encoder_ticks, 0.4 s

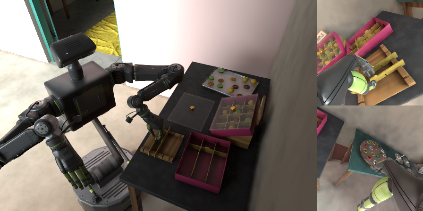R joints 99 63 -63 122 -100 98 -124, 424 -251 237, 0 0 -100, 100 0 0, 96, tips 15 -12 123, 21 106 124, 4 106 125, -13 107 122, -28 104 102. L joints 91 48 -96 142 48 -103 112, 385 178 54, 7 2 -100, -93 -37 -7, 14, tips 15 -33 124, 24 -62 125, 7 -61 125, -10 -40 66, -22 -39 59. Torso joints 325. Base. Camera 998 -361 1053, -53 49 -69, 69 73 -2
3171,2765,1333,3439,914,3161,633,96,15,-12,123,21,106,124,4,106,125,-13,107,122,-28,104,102,3078,2598,957,3659,2596,876,3322,14,15,-33,124,24,-62,125,7,-61,125,-10,-40,66,-22,-39,59,325,0,0,2048

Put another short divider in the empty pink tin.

3171,2765,1333,3439,914,3161,633,96,15,-12,123,21,106,124,4,106,125,-13,107,122,-28,104,102,3067,2597,948,3657,2579,880,3326,12,15,-35,124,24,-59,125,7,-59,125,-10,-40,66,-22,-39,59,325,0,0,2048
